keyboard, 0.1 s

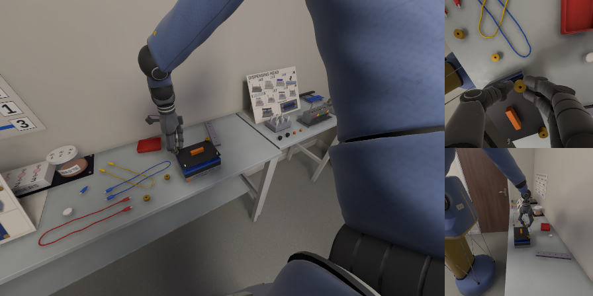R -202 469 533, 0 100 0, -3 0 100, 17, tips 0 -21 177, 15 18 178, -15 20 178. Base. Camera 591, 0 66 75, 100 0 0

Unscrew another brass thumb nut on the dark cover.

> a1 w1 e10 z6
